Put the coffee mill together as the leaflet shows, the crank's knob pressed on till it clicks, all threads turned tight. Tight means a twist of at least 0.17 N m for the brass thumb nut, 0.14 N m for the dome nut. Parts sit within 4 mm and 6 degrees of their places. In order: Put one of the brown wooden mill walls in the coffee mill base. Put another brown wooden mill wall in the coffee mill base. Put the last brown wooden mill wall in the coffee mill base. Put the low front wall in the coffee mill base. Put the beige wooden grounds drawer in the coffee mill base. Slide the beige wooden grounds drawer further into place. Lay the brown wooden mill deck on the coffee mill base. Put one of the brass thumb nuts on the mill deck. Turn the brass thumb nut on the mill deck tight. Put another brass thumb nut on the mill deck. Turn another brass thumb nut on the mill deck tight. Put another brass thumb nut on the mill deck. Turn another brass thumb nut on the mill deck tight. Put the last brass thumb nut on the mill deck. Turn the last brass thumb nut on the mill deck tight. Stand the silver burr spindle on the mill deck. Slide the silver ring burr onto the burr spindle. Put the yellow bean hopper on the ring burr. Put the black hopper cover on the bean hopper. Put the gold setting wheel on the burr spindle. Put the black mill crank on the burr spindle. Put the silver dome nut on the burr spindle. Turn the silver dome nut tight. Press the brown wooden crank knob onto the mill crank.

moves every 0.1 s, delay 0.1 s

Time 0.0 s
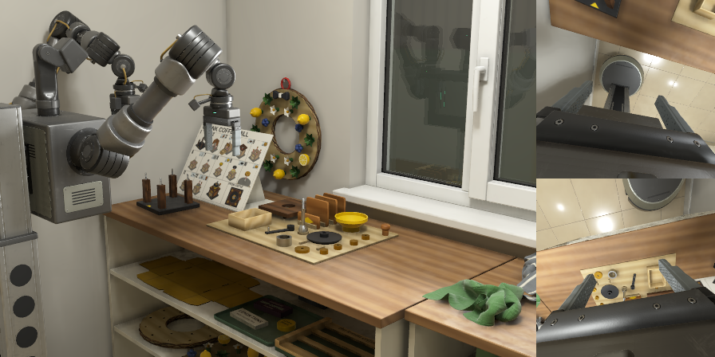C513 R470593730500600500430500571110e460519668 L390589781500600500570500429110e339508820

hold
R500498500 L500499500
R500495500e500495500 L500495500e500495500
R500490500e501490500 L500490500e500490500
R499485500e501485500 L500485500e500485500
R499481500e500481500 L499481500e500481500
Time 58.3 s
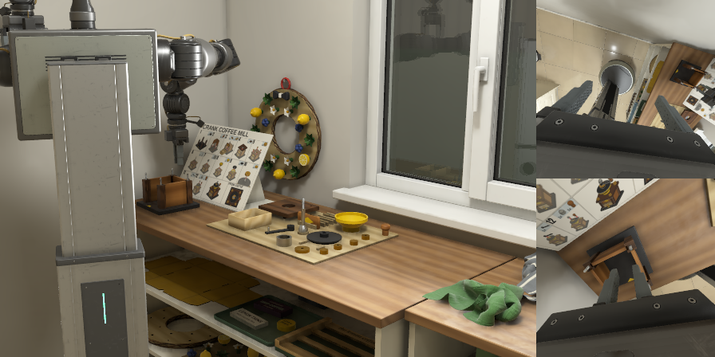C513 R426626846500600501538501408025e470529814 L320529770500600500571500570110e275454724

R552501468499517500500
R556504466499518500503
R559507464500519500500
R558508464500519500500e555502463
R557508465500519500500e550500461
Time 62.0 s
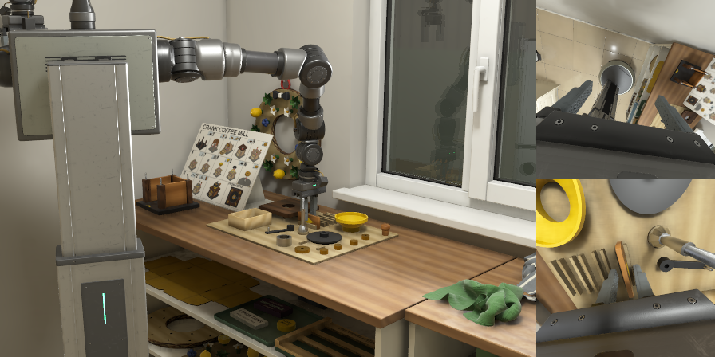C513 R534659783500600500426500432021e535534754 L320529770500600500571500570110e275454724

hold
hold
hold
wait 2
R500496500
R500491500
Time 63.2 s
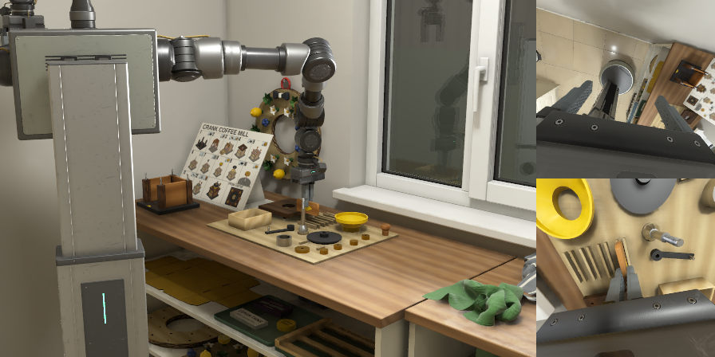C513 R531644784500600501426500432007e538528744 L320529770500600500571500571110e275453724

R467474517
R459478521499501500500
R454481524
R451483525
R449484525500501500500
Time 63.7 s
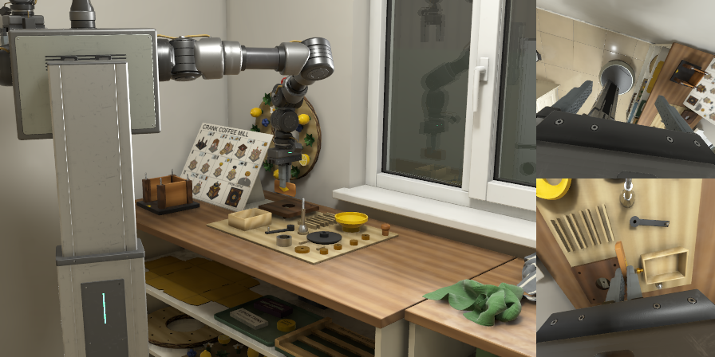C513 R510632795500600500426500433007e536529752 L320529770500600500571500571110e275453724

R446484526
R442483528
R441484529
R440485529500501500500
R440486528e465500553
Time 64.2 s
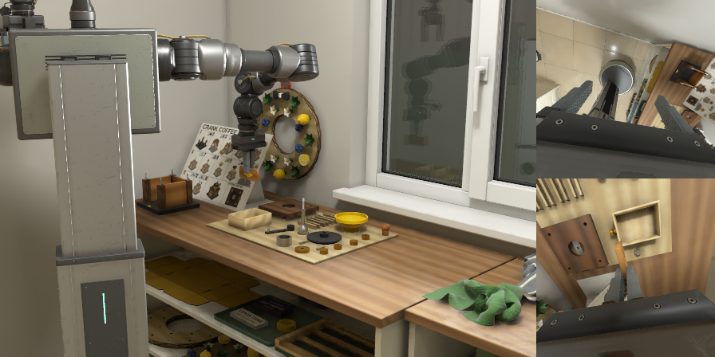C513 R479624809500600500425500434007e524533776 L320529770500600500571500570110e275453724

R438487528500501501500e459491554
R439488527e453483553
R439490527500501500500e449480549
R438491527500501500500e445484545
R439492527e443486538
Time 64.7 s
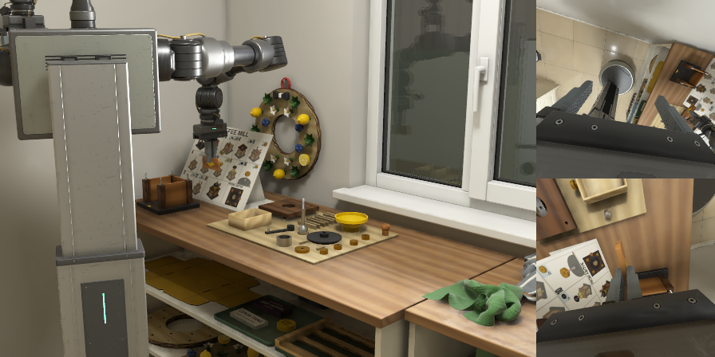C513 R446618823500600500424500436007e497526803 L320529770500600500571500571110e275453724

R438493526e440487533
R439496526500501500500e439493528
R441497525
R442501523
R450508520501501501500
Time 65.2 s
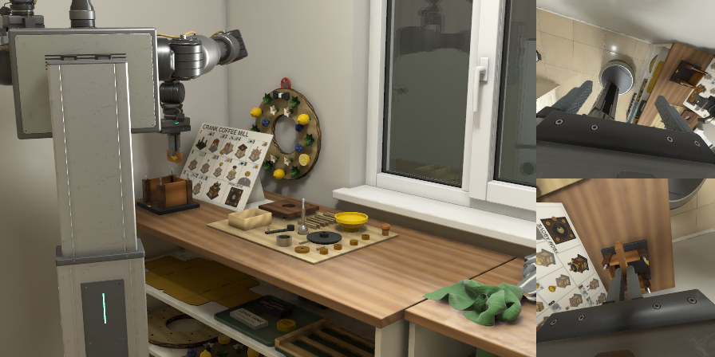C513 R413616836500600499423500436007e464523816 L320529770500600500571500571110e275453725

R460515516
R471521512
R480523508
R490523505
R496522502
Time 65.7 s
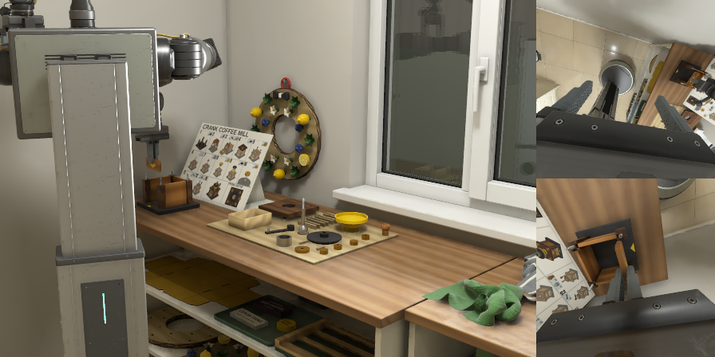C513 R398627842500600500422500437007e447531818 L320529770500600500571500570110e275453725

R499517500
R501510500e498502500
R501504500e498499501
hold
hold
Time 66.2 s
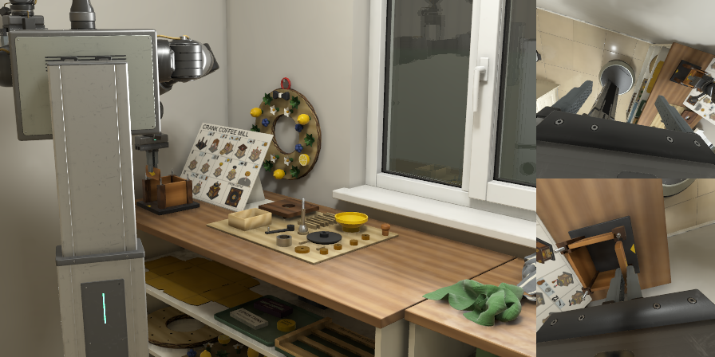C513 R398632842500600500422500437007e446533818 L320529770500600500571500570110e275454724

hold
hold
R500502500
R500505499
R499508499
R499510500
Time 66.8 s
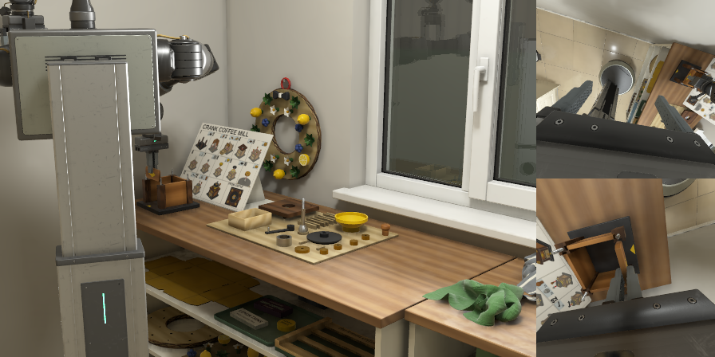C513 R398634842500600500422500437007e446535818 L320529770500600500571500570110e275454724

R500509500
R500506500
R500503500
hold
hold
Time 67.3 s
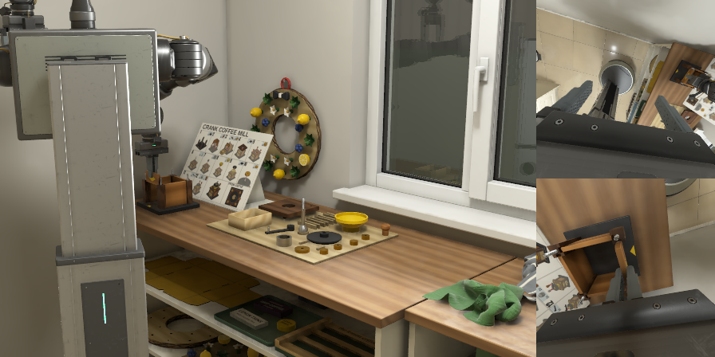C513 R398637842500600500422500437007e445537817 L320529770500600500571500570110e275454724

hold
R500505500
R500511500
R500518500
R500521500
R500516500
R499509500
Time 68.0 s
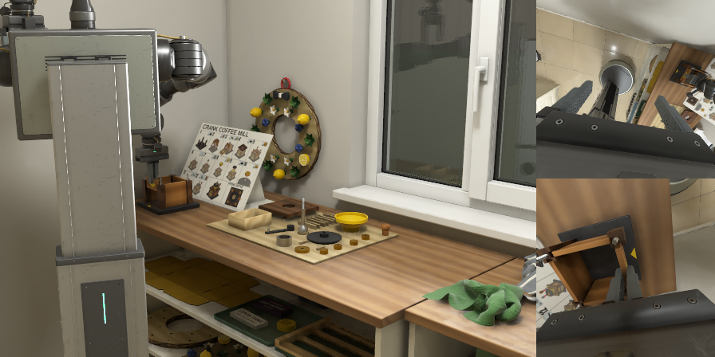C513 R398644842500600500422500437007e443543816 L320529770500600500571500570110e275454724

R499503500
hold
hold
hold
R500500500500500500513
hold
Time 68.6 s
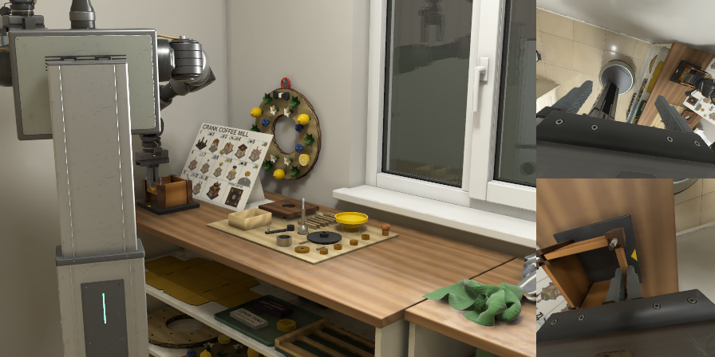C513 R398646842500600500422500437007e443543816 L320529770500600500571500570110e275454724

hold
hold
hold
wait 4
R500497500
R500491500
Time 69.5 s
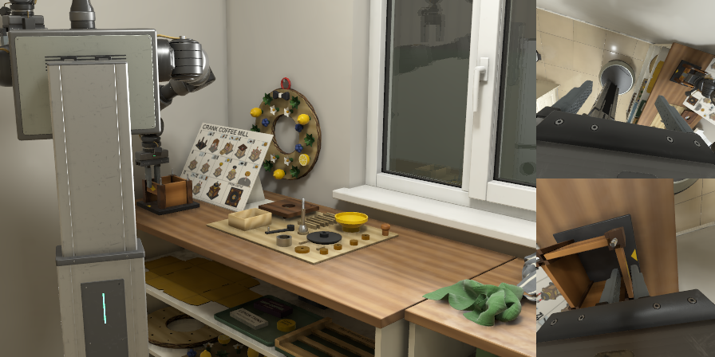C513 R398646842500600500422500437020e443543816 L320529770500600500571500571110e275454724

R501481500
R504473500
R513470500e518478502
R524472499e526478501
R535476498e535478498
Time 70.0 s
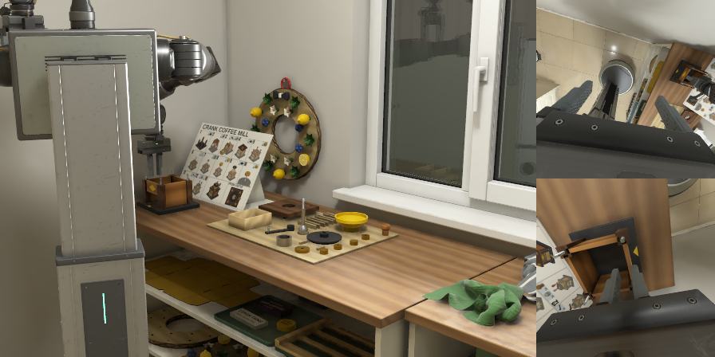C513 R403632842500600500422500437020e451534817 L320529770500600500571500570110e275454724

R544481497e542482495
R551488494500499500500
R554494492500499500503
R555499489
R556502486499499500500
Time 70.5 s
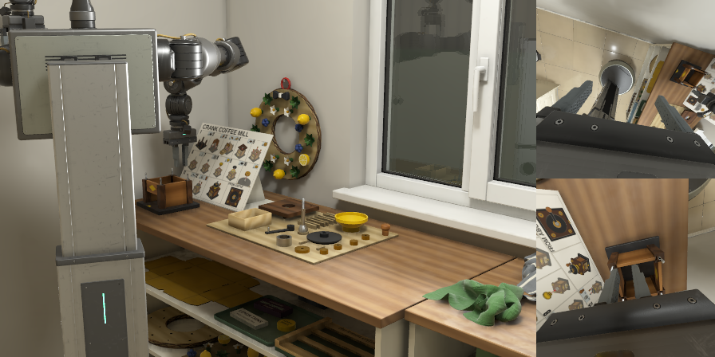C513 R430627839500600501423500436023e476528813 L320529770500600500571500570110e275454724

R558507481
R560510477500499499500e549501474
R561513472e549501469
R559513469500499500500
R556515465
